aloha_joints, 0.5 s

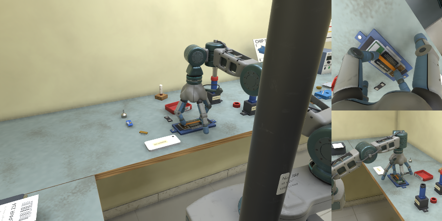R joints 91 -104 60 30 -68 90 -15, 515 9 34, 1 0 -100, -10 100 0, 62, tips 0 -40 156, 99 0 155, 0 41 156, -99 0 155. Torso joints 465. Base. Camera -247 356 465, 87 -26 -42, -30 -95 -3
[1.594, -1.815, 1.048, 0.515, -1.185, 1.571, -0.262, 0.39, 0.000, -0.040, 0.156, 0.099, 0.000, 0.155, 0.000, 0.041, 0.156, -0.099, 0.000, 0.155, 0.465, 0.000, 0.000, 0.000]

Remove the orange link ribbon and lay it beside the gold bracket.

[1.506, -1.759, 0.981, 0.589, -1.129, 1.570, -0.259, 0.30, 0.000, -0.006, 0.140, 0.097, 0.000, 0.156, 0.000, -0.008, 0.128, -0.098, 0.000, 0.156, 0.465, 0.000, 0.000, 0.000]
